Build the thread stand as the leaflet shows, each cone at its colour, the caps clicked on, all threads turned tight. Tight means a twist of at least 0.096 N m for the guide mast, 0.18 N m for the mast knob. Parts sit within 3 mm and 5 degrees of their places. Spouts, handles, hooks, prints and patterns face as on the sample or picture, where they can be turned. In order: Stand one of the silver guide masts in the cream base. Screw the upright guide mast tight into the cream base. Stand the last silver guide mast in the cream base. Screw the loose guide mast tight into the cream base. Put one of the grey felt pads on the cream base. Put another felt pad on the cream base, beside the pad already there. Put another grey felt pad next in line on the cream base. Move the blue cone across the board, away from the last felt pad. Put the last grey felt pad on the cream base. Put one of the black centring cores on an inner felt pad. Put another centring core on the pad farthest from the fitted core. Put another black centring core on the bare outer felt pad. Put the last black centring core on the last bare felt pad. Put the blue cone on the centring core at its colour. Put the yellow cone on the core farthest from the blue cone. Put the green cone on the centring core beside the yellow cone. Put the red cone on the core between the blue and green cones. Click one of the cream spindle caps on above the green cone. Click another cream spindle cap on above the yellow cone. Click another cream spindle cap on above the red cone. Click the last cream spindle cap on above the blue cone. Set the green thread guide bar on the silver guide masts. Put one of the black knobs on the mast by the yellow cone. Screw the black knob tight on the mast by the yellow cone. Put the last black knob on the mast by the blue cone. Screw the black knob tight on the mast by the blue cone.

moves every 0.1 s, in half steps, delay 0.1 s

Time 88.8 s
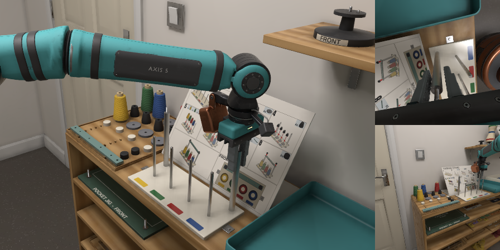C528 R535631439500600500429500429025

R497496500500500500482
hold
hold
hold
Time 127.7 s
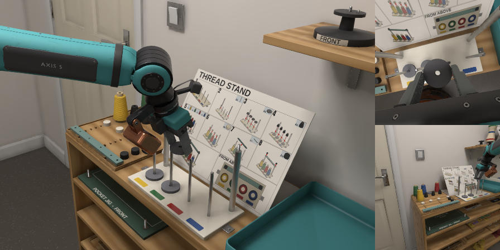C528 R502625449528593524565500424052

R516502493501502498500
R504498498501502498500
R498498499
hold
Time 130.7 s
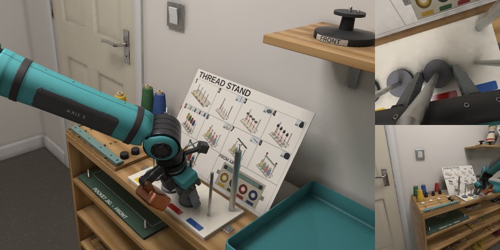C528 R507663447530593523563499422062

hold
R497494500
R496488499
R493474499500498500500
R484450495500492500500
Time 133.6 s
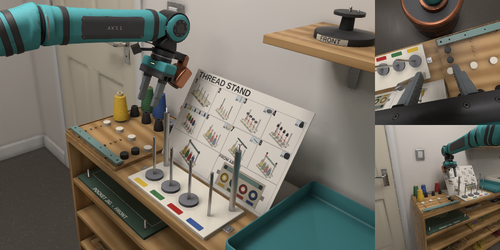C528 R474619506474593473429501571056

R502522635500384500500
R505522630500382500500
R507520628500382500500
R510520626500382500500
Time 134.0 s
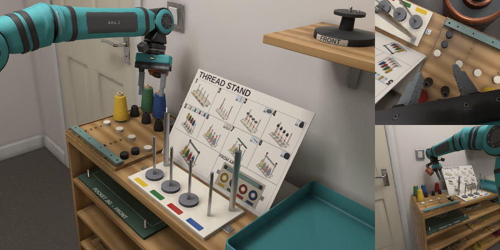C528 R475624529497592462400500508056

R511520626502384500500
R512522624502384501500
R511520622502384501500
R510518614500390500500
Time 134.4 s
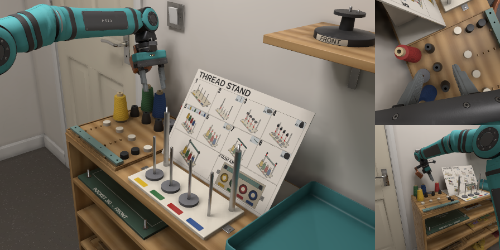C528 R477628552522592469420500440056

R510516604500400500500
R510512580500424500500
R508506554503448501500
R504502526503472501500
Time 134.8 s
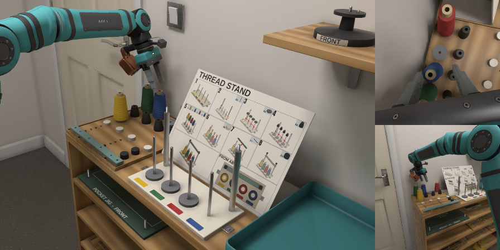C528 R478631571536592487469498405056

hold
hold
hold
hold
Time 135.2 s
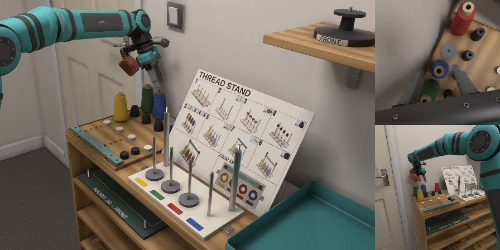C528 R479632574537593492481499402056

hold
hold
R499496496
hold
hold
R500498498
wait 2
R500502498
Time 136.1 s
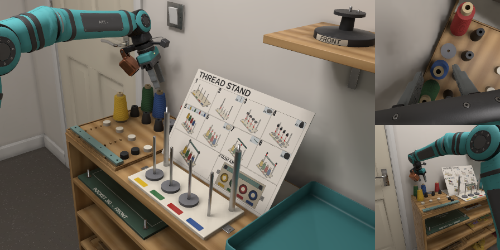C528 R479632574537593492481499402056

R500508498
R498522498
R498534498
R498546498502500498500
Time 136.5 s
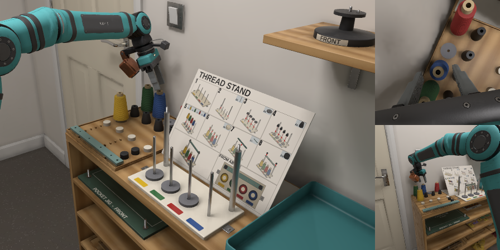C528 R479634574537593492481499402056

R500552498
R500550498
R500540498
R498526498
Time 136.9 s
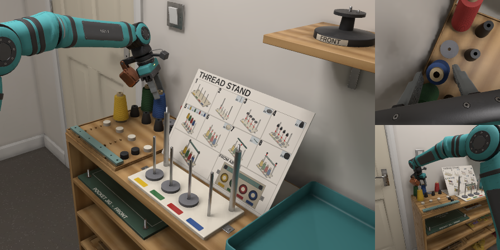C528 R479643574538592493480500402056

R498514498
R498506498
hold
hold
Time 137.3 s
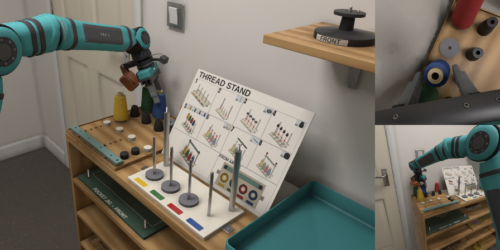C528 R479646574538592493481500402056

hold
R500498500500500500482
hold
hold
hold
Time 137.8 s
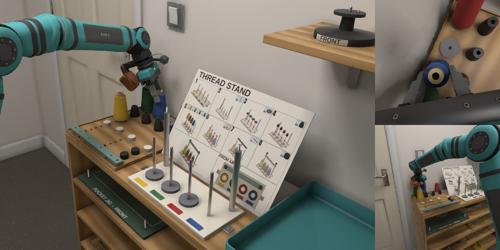C528 R479646574537592492480500402043

R500496498
R500488498500500500493
R497476496500500500504
R494456491
R490440480
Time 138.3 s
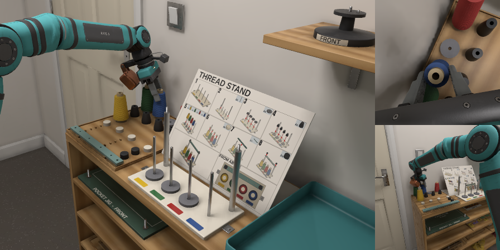C528 R479644574537592492481500402043

R479430457
R468430431
R456446403
R446464382
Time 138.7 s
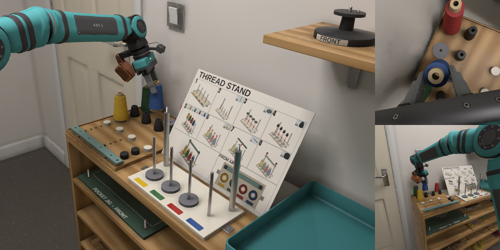C528 R475634566537592492481500402043

R442486371
R439502365
R441520367
R442534371
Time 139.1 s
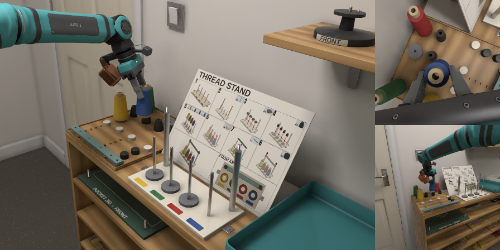C528 R466632544538592493481500402043

R446544380
R452550393500500500500
R461548414
R471542436
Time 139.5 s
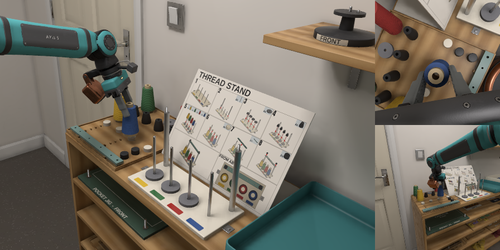C528 R457640523538592493481500402043

R482530461
R490520480
R496512491
R498506498
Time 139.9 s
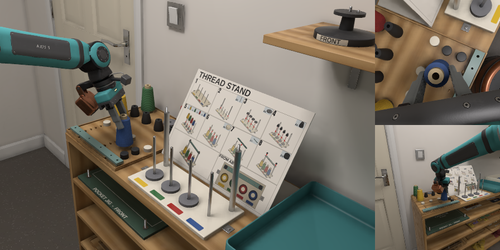C528 R454646517538592493481500402043

R500502498
hold
hold
hold
R498498500500500500510
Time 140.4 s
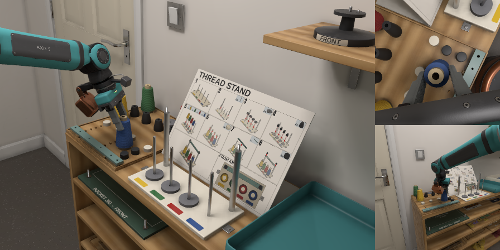C528 R454646517538592493481500402043

hold
hold
hold
R500492498
R500484498500498500500
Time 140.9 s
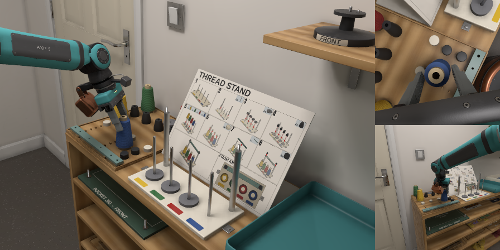C528 R454647517538592493481500402053

R498464500500492500500
R494438503500482500500
R496422511500470500508
R504420524500458500500
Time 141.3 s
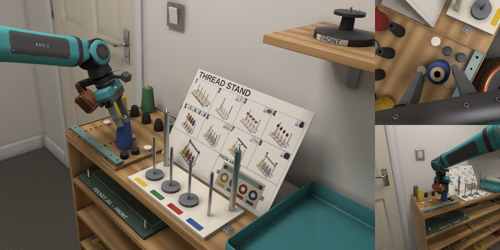C528 R454642517538592494485500401053

R525442546500452500500
R546478566500452500500
R567516583500454500500
R580542594500458500500
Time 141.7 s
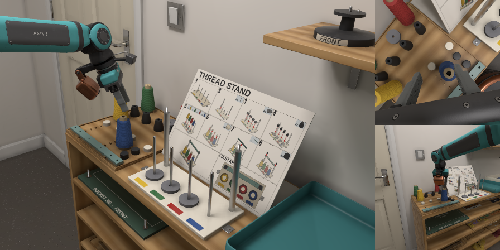C528 R457631524538593504512500401061

R585558599500462500500
R588564601502464500500
R584566598503466499500
R583566591503470499500
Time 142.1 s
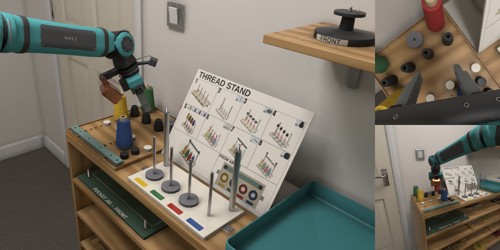C528 R471640541535593513535499406061

R576562581501474498500
R565556572500478500500
R549544556500482500500
R535530539501488498500
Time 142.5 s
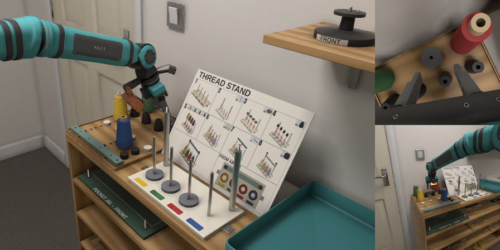C528 R485652556532593518551500414061

R520516522501492498500
R509506508
hold
hold
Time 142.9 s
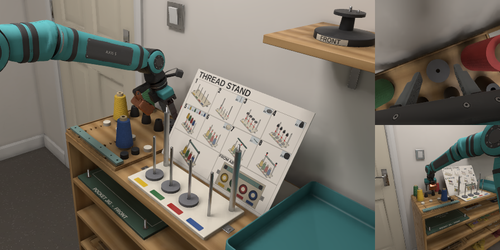C528 R490656562531593521556500417061

hold
R497502501
R497508501
R496518499
R496526499
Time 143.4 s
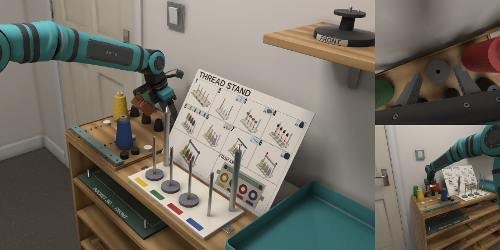C528 R490657562531593521556500417061

R496532499
R497532501
R498524499
R498514499
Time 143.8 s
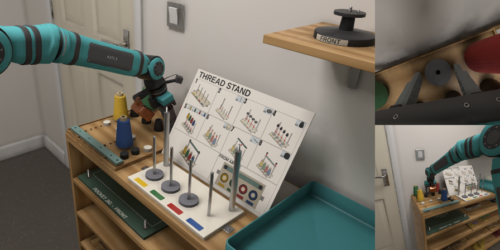C528 R490662562531593521556500417061

hold
R498500499
hold
hold
R498496499500500500486
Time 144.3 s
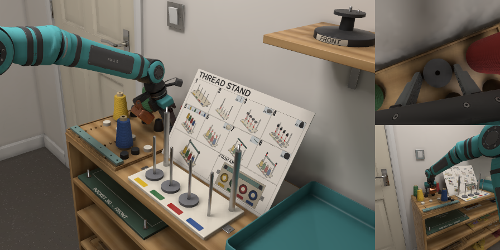C528 R490665562531593521556500417061

hold
hold
hold
R498494499500502500494
R498486499500504500500
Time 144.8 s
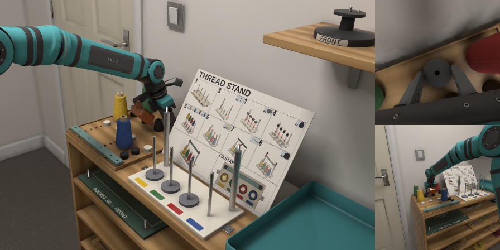C528 R490665562531593521556500417053

R498472496500516500500
R497456491500532500500
R493442484500558500500
R494436478500582500500
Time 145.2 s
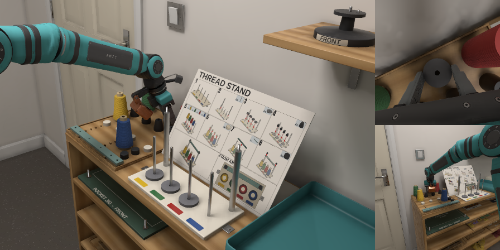C528 R490660561533593517545500411053

R491432470501600498500
R489434459500610500500
R485436444500616500500
R481438425500618500500
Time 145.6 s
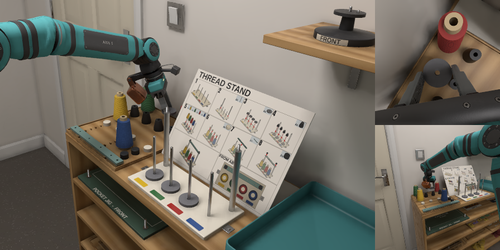C528 R488649556537593496487500401053

R477440407500618498500
R473442394499618498500
R470442388498616501500
R470444386499616501500
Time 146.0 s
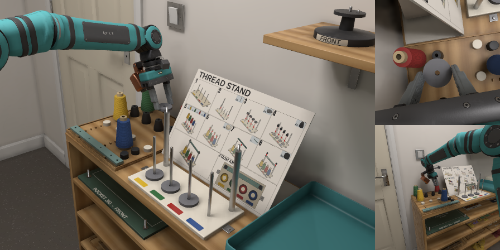C528 R484638540526593473426501433053

R472444384499616502500
R471444384499618502500
R472442385499618502500
R471442384500618502500
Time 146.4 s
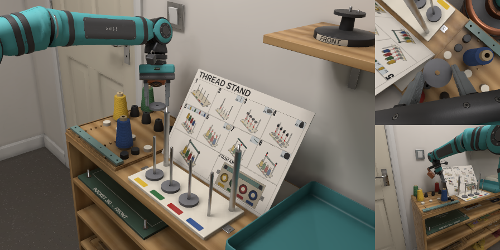C528 R480629520501593463400500498053

R473446388500616500500
R475450391500616500500
R483458398498616501500
R493470408498616501500
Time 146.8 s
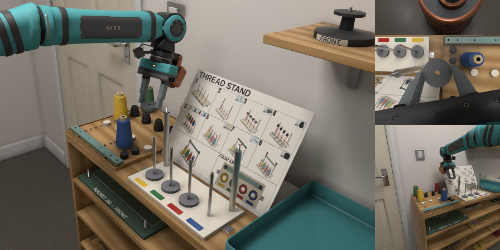C528 R475620501477593472423500563053

R505480419499616501500
R510488426500616500500
R515492430500616500500
R516496432500616500500
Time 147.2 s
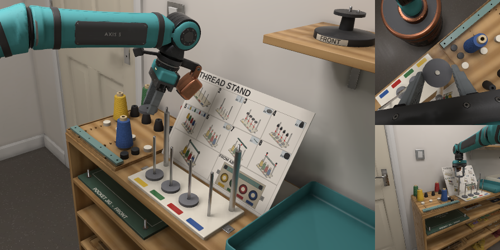C528 R477617486463593494483500598053

R520496431500616500500
R522498432500616500500
R530500427498616499500
R540504421497616499500
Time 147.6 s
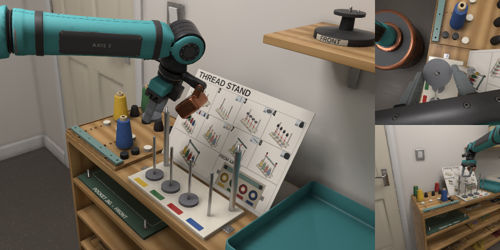C528 R480617474467592520551500586053

R554508414499616498500
R568512407499616499500
R576516404500616500500
R580516402498616499500
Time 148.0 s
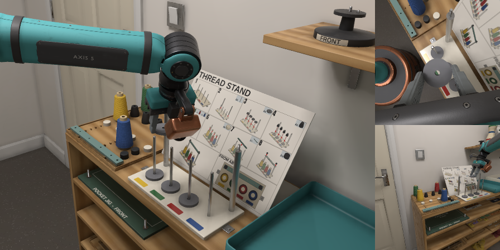C528 R491619459488593536595500532053

R583520403498616500500
R588522407498614498500
R589524417498608498500
R585526429499600498500
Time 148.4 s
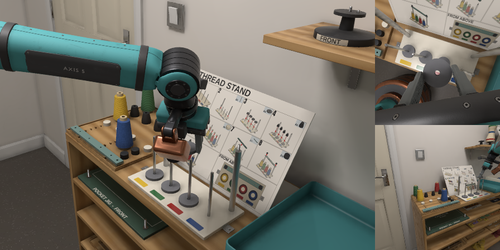C528 R506623443513593536593501464053

R573524444499582498500
R555520464499560498500
R535510479499536499500
R517504491
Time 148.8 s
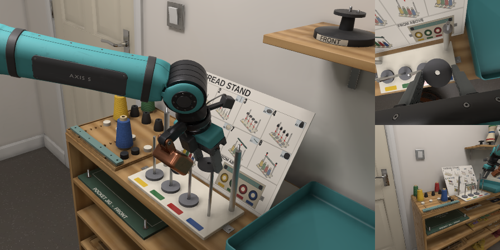C528 R518627434528593526566501425053

hold
hold
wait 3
R496498502
hold
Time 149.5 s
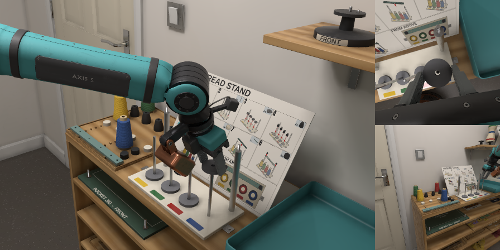C528 R520627433529593524563500422053

hold
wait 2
R496498499
R496502499
R498510499499500502500
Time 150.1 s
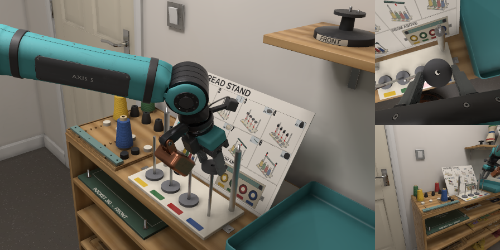C528 R519628433529593524563500422053

R498518499
R498530499
R497540500
R497556500
